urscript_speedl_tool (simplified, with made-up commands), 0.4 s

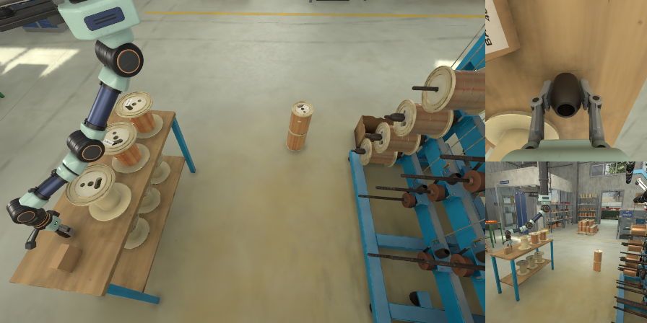R -815 995 335, 0 100 0, -99 0 12, 43. Base. Camera 1020, -4 82 56, 100 5 0

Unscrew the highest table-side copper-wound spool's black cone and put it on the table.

speedl(in_tool([0.000, 0.002, 0.017, 0.00, 0.00, 0.02]), a=5)
rq_move(73)
set_base([0.000, 0.000, 0.000])
